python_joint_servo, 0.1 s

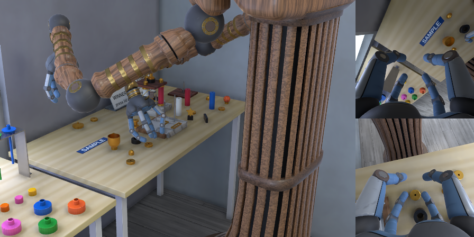R joints 16 62 -100 83 99 -88 28, 459 77 63, -61 6 -79, 63 64 -44, 64, tips 0 -42 179, 42 0 179, 0 42 179, -41 0 179. L joints 54 58 -67 102 59 -116 123, 680 355 259, 0 0 -100, 0 -100 0, 69, tips 0 45 179, 44 0 179, 0 -44 179, -44 0 179. Torso joints 383. Base. Camera -778 1442 874, 58 -72 -37, -77 -63 2
right.servo_j([0.281, 1.077, -1.737, 1.441, 1.731, -1.538, 0.492])
right.gripper.move(0.064)
right.move_thumb(0.000, -0.042, 0.179)
right.move_index(0.042, 0.000, 0.179)
right.move_middle(0.000, 0.042, 0.179)
right.move_ring(-0.041, 0.000, 0.179)
left.servo_j([0.949, 1.006, -1.168, 1.775, 1.032, -2.017, 2.148])
left.gripper.move(0.069)
left.move_thumb(0.000, 0.045, 0.179)
left.move_index(0.044, 0.000, 0.179)
left.move_middle(0.000, -0.044, 0.179)
left.move_ring(-0.044, 0.000, 0.179)
torso.move(0.383)
base.move(0.000, 0.000, 0.000)

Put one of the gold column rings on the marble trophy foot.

right.servo_j([0.268, 1.064, -1.736, 1.400, 1.723, -1.535, 0.464])
right.move_ring(-0.042, 0.000, 0.179)
left.gripper.move(0.070)
left.move_index(0.045, 0.000, 0.179)
left.move_middle(0.000, -0.045, 0.179)
